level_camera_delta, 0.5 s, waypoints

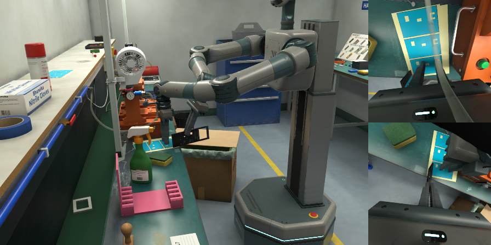R -5 563 1465, -37 93 1, -35 -15 93, 5. L -112 619 1503, 0 100 0, -32 0 95, 31. Base. Camera 632, -1 33 94, 100 3 0

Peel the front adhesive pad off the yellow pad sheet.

R495501511503500499495 L500507499500500499501 B500500500
